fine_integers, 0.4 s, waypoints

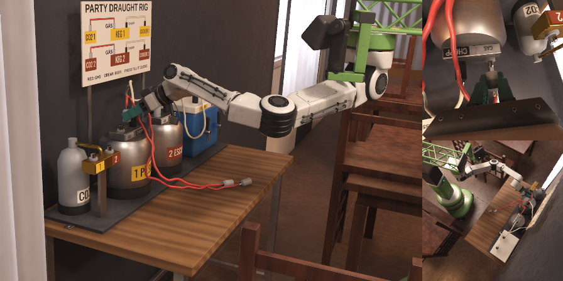R 1054 72 287, 83 -5 -55, 6 100 0, 24. Camera 591 1581 696, 12 -95 -29, -99 -14 6
105393,7246,28720,647,21560,-342,2389

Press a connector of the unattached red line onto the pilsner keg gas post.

107163,7085,27867,587,21431,-308,38
